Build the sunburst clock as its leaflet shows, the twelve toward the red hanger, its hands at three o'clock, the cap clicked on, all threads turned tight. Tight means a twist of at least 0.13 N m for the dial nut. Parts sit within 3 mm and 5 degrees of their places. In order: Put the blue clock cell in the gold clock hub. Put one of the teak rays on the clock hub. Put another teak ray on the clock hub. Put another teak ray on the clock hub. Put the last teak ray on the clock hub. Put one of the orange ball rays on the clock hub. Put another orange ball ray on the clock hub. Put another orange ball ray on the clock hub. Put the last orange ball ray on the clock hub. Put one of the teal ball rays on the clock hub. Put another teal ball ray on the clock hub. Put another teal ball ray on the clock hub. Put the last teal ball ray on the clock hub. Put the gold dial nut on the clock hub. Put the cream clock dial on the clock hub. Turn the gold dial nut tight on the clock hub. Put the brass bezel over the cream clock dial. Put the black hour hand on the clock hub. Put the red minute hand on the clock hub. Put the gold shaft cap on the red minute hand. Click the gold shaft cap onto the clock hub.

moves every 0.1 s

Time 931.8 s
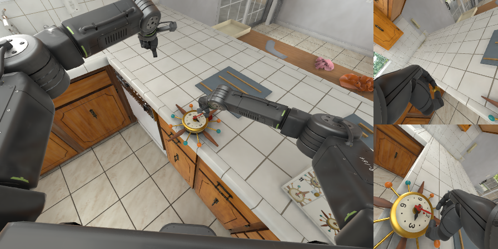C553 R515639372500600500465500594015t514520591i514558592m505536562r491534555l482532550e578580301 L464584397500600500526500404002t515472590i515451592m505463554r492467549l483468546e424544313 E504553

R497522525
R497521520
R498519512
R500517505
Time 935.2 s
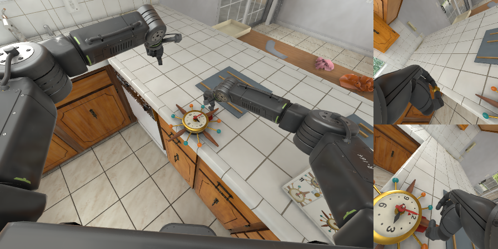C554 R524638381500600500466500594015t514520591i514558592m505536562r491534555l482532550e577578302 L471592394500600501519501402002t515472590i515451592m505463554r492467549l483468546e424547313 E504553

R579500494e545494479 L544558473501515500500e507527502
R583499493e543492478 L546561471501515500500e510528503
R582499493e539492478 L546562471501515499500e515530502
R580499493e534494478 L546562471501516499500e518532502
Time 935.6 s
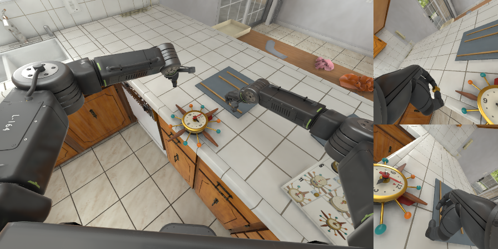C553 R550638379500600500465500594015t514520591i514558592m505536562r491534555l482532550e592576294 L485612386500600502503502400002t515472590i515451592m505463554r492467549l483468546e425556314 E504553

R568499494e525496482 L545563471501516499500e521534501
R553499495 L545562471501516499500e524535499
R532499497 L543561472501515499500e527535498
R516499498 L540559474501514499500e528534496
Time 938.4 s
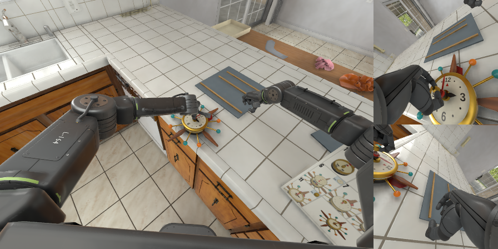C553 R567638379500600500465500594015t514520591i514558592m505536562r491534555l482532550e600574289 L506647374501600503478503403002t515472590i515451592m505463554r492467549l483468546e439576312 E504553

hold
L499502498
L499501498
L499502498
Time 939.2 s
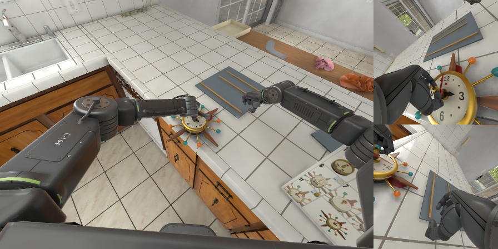C553 R568638379500600500465500594015t514520591i514558592m505536562r491534555l482532550e600574289 L506649374501600503478503403002t515472590i515451592m505463554r492467549l483468546e440578312 E504553

hold
hold
hold
Lt501495498i501505498l500501500
Lt500498499i500502499l500501500
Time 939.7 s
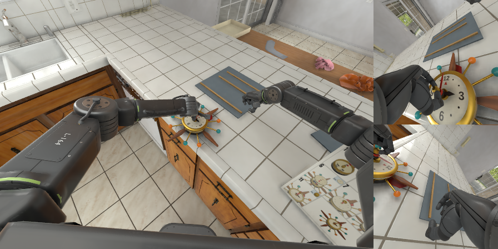C553 R568638379500600500465500594015t514520591i514558592m505536562r491534555l482532550e600574289 L506649374501600503478503403002t515472590i515451592m505463554r492467549l483468546e440578312 E504553

Lt500501500i500499500l500499500
Lt500501500i500499500l500499500
Lt500502500i500498500
Lt500503500i500498499
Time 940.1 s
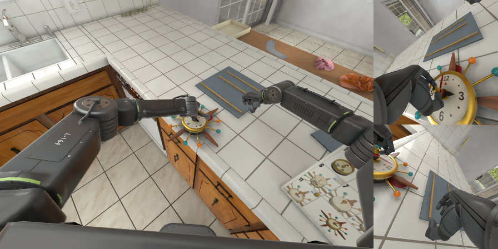C553 R567638379500600500465500594015t514520591i514558592m505536562r491534555l482532550e600574289 L506649374501600503478503403005t514473590i515449592m505463554r492467549l482467545e440578312 E504553

Lt500505500i499494499m500500501r500500501l500500501
Lm500500504r500500503
Lt500502500m500500505
Lm500500505l500500501
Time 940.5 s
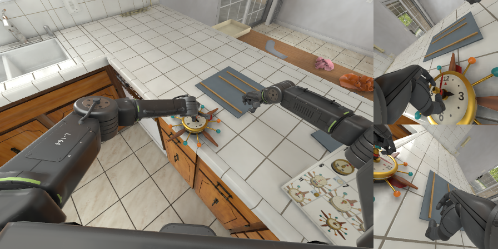C553 R567638379500600500465500594015t514520591i514558592m505536562r491534555l482532550e600574289 L506649374501600503478503403012t514478590i514444591m505464557r492467551l482468546e440578312 E504553

Lm500500504r500500502l500500501
Lm500500503l500500501
Lr500500502l500500501
L499495498l500500501
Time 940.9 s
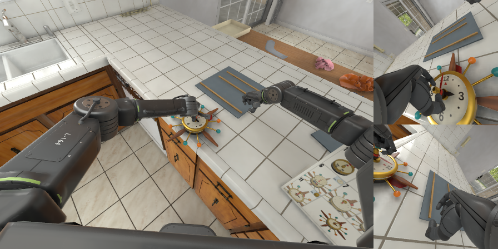C553 R567638379500600500465500594015t514520591i514558592m505536562r491534555l482532550e600574289 L506649374501600503478503403012t514478590i514443591m505464562r492467554l482468548e440578312 E504553

L499490498r499499502l500500503
L499488499498500500500
L499489500497500501500l500500501
L499492500497500501500
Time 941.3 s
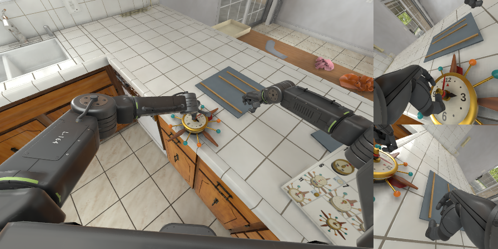C553 R568638379500600500465500594015t514520591i514558592m505536562r491534555l482532550e600574289 L506646374501600501478501402012t514478590i514443591m505464562r491466555l482468550e440576312 E504553

hold
Ll501500500
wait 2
Lt500496500i500505500
hold
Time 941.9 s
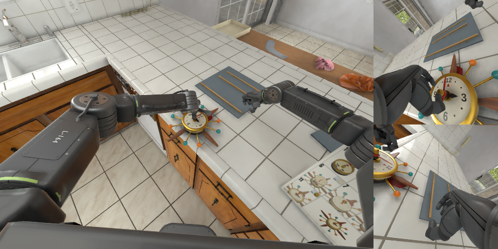C553 R567638379500600500465500594015t514520591i514558592m505536562r491534555l482532550e600574289 L506645374500600500478500402012t514477590i514443591m505464562r491466555l482467550e440575312 E504553

hold
Lt500498500i500505500
Li500505500
Lt500498500
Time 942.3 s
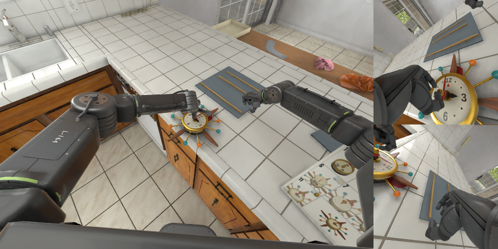C553 R567638379500600500465500594015t514520591i514558592m505536562r491534555l482532550e600574289 L506645374500600500478500402004t514473590i515450592m506464562r491466555l482467550e440575312 E504553

Lt500498500i500505500
Lt500497500i500505500
Lt500497500i501505500
Lt500496500
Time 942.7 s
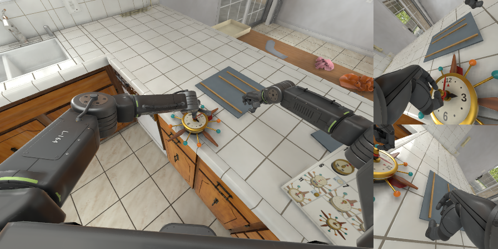C553 R567638379500600500465500594015t514520591i514558592m505536562r491534555l482532550e600574289 L506645374500600500478500402000t514471590i516455592m506464562r491466555l482467550e440575312 E504553

Lt500496500
Lt500496500
Lt500496500
Lt500496500
Lt500499499i500502499
Lt501498499i501504498m500500499r500500498l500499499
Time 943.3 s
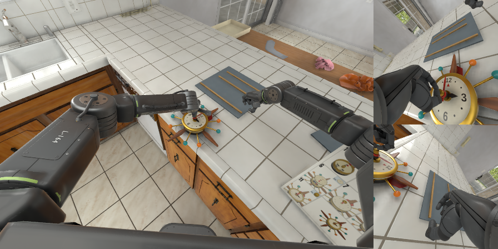C553 R567638379500600500465500594015t514520591i514558592m505536562r491534555l482532550e600574289 L506645374500600500478500402000t514466591i516456592m506464562r491466555l482467550e440575312 E504553

Lm500500497l500500498
Lt501498499r500500497
Li500503498m500500497l500500498
Lr500499498
hold
Lm500500499r500499499l500499499
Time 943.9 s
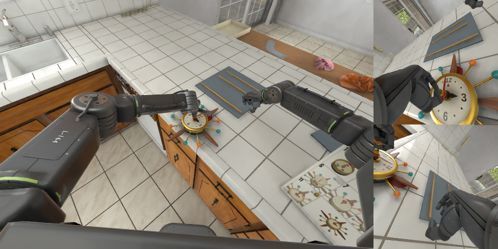C553 R567638379500600500465500594015t514520591i514558592m505536562r491534555l482532550e600574289 L506645374500600500478500402000t515467591i516458592m506463558r491465551l482466546e440575312 E504553

hold
L499500499r500500499
L499501499i500502499
L499502498
L499502498t500498499
L499502498
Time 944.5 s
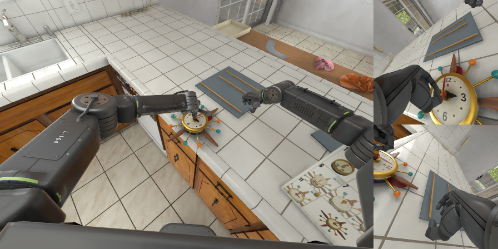C553 R567638379500600500465500594015t514520591i514558592m505536562r491534555l482532550e600574289 L506646374500600500478500403000t515467591i516458592m506463557r491465551l482466546e440576312 E504553

L499502499
L499502499t500499498
L499503499t501496497i501504497
L499504498t501493496i501507496m500499498r500499499l501500499
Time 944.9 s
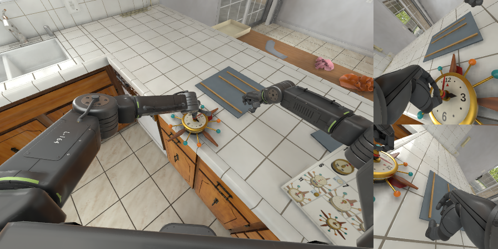C553 R567638379500600500465500594015t514520591i514558592m505536562r491534555l482532550e600574289 L506647374500600500478500402000t514467590i516458591m506463557r491465551l482466546e441576312 E504553

L498504498m500500498r500500498l500499498
L498504498t501492497m500500497
L498505498i500506497m500500498r500499498
L499500499r500499498l500500498
